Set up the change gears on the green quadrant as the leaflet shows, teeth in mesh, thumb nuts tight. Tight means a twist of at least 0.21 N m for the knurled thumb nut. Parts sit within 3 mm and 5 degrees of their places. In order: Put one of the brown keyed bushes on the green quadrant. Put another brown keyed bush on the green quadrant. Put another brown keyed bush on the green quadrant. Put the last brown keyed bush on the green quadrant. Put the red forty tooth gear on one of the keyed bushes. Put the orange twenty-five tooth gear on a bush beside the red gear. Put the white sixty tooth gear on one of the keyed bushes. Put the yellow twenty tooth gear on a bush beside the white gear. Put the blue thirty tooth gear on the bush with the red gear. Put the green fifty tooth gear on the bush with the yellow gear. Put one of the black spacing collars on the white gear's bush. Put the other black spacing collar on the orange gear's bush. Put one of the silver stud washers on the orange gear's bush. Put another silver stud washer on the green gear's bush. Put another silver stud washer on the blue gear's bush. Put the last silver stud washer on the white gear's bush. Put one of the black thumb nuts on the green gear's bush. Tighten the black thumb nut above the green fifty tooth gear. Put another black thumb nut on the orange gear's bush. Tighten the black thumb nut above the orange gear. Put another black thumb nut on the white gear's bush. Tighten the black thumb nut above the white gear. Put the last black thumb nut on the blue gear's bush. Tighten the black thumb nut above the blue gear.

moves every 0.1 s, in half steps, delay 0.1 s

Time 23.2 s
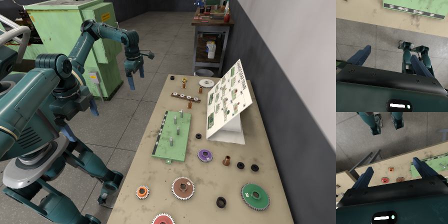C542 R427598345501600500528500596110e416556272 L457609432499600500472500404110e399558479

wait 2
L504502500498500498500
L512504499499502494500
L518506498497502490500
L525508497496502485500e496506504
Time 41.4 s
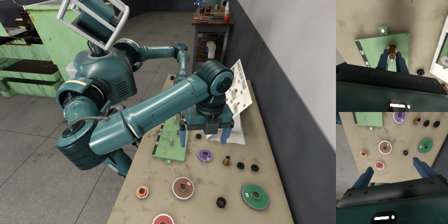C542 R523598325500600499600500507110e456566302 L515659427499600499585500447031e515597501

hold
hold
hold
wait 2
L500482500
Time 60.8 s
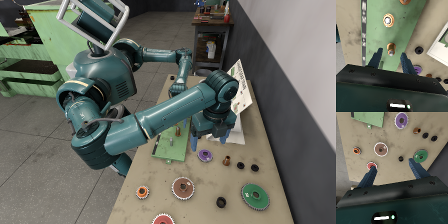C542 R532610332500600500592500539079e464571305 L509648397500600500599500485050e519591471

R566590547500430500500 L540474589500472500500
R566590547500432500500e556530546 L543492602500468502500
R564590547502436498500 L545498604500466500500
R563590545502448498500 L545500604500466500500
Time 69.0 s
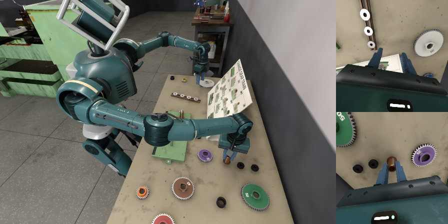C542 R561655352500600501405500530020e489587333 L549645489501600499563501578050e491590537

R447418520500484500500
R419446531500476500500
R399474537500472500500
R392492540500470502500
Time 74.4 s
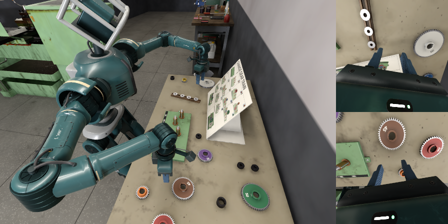C542 R494646322500600501512501401050e427584288 L549645489501600499563501578050e491590537

R488508392498426500500
R490518392498432500500
R490532402500448500500
R492540417500466500500
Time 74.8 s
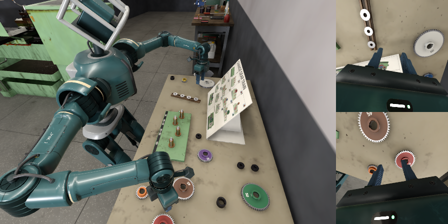C542 R491650299500600501557501418050e417588288 L549644489501600499563501578050e491590537

R495536442498484500500
R498524469498494500500
R498510487
hold
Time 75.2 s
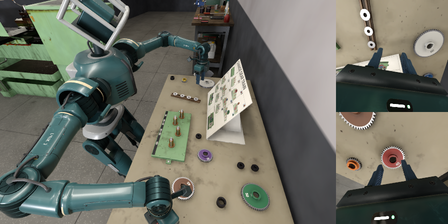C542 R490655290500600500563500423050e416589288 L549645489501600499563501578050e491590537

hold
hold
hold
R502514500
R502530500
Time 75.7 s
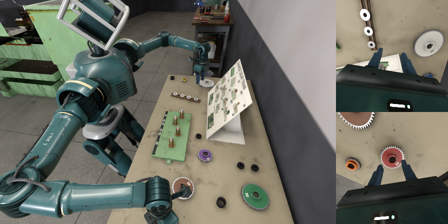C542 R491656290500600500563500423050e416589288 L549645489501600499563501578050e491590537

R500542498500500498500
R500546498
R500536498
R500522500
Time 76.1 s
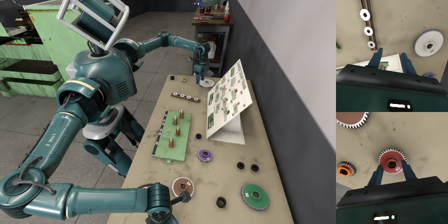C542 R491665290501600500563500422050e418590288 L549645489501600499563501578050e491590537

R500510500
R500504500500502500500
R500500500
R500500500500500500460
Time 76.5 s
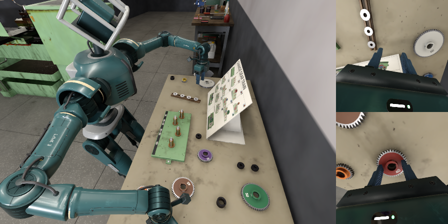C542 R491666290501600500563499422050e418591288 L549645489501600499563501578050e491590537

R500500500500500500460
R500500500500500500460
R500500500500500500460
hold
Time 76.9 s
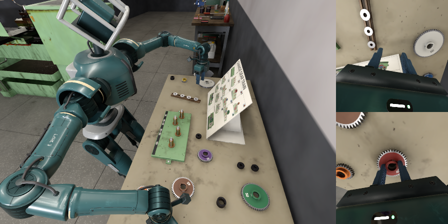C542 R491666290501600500563500422032e418591288 L549645489501600499563501578050e491590537

hold
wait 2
R500480500
R500456502
R502426509500502500500
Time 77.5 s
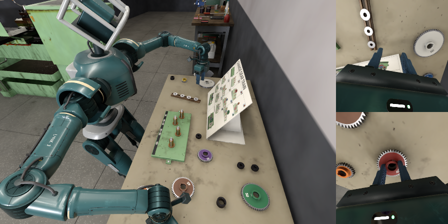C542 R491662290501600500563500422032e417590288 L549645489501600499563501578050e491590537

R504406521500506500500
R507414550500516500500e502482500 Le502500500
R509438579500526500500e516482503
R513466600500532500500e532480502 Le498496498
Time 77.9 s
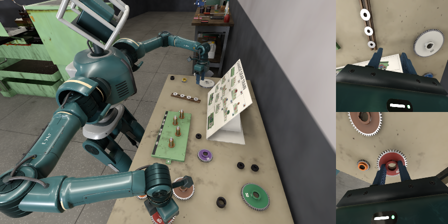C542 R492645300501600500553500415032e417587288 L549645489501600499563501578050e491590537

R514486609500536500500e544484502 L500500500
R513496611500538500500e554482504
R513500612502538500500e564482508
R515498613502538500500e575478514
